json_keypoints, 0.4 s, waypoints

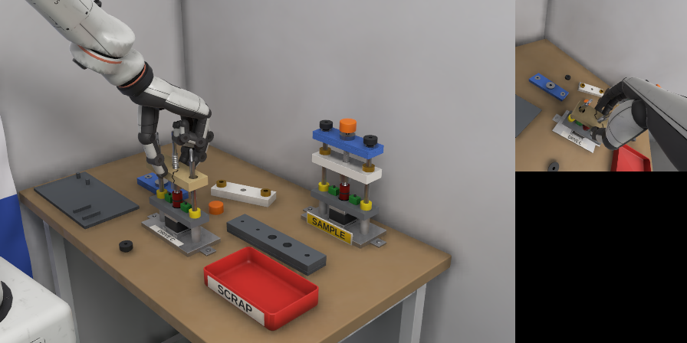R 549 99 155, -1 0 -100, 99 -11 0, 37, tips 21 38 176, 34 96 177, 9 97 177, -14 58 81, -31 58 74. Base. Camera -166 -754 651, 67 61 -42, 66 -75 -1
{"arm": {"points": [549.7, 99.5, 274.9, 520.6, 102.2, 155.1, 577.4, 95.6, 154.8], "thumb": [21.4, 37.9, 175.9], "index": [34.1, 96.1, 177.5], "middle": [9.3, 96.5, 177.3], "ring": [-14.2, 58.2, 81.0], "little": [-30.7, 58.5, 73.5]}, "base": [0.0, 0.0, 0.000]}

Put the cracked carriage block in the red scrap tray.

{"arm": {"points": [549.7, 100.4, 301.4, 528.1, 102.4, 181.5, 570.3, 97.5, 181.3], "thumb": [25.5, 75.7, 163.0], "index": [31.1, 77.1, 171.7], "middle": [8.4, 78.5, 170.3], "ring": [-14.4, 61.3, 79.2], "little": [-30.2, 58.5, 73.2]}, "base": [-0.1, 0.0, 0.000]}
